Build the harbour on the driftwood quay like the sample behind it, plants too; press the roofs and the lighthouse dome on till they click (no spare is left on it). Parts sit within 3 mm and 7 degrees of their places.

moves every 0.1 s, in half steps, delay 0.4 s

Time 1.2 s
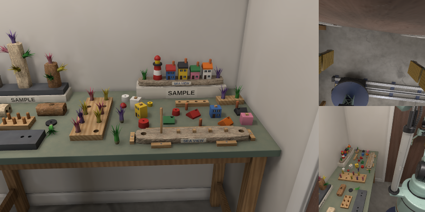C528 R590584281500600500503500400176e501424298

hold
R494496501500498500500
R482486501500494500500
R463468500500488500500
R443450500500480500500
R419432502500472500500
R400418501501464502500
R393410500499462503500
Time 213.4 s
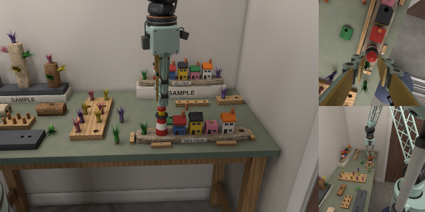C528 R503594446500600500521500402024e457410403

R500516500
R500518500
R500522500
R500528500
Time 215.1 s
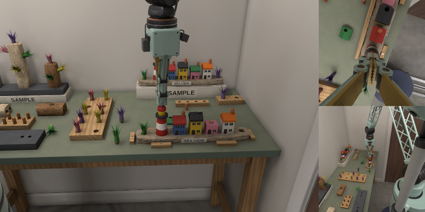C528 R503596446500600500521500402000e458411404

hold
R500500500500500500540
hold
R498500501502500499500
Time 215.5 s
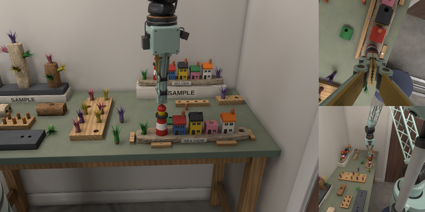C528 R503594446500600500521500402000e457410403

R498502501
R500506500
R502512499
R500520500
R500526500
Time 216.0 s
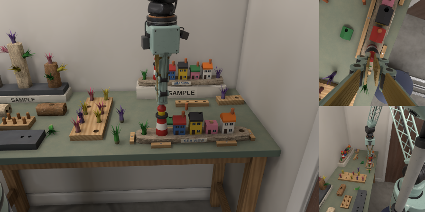C528 R503594447500600500521500402016e457410403

R500524500
R500516500
R500506500
hold
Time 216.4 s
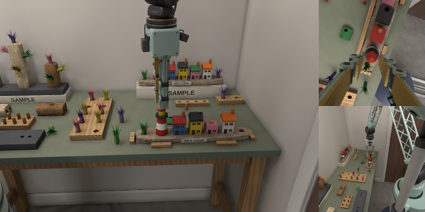C528 R503597446500600501521501402040e458411404

R500500500
hold
R500500500500500500460
R500500500
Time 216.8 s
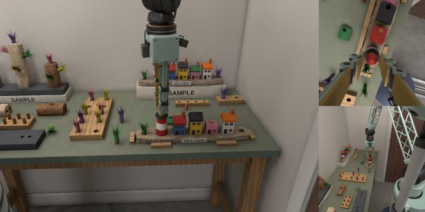C528 R503600446500600501521500402040e460413406

hold
hold
hold
hold
hold
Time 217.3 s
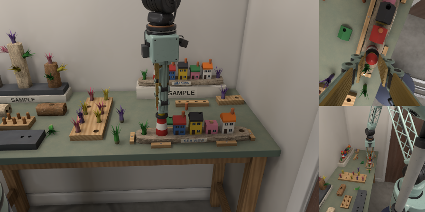C528 R503600446500600501521501402028e460413406

R500498500
R500496500
R500494500
R500494500
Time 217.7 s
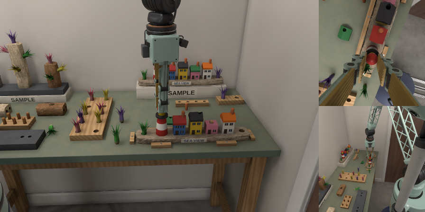C528 R503600446500600501521500402028e460413406

hold
hold
R500498500
R500502500
R500504500
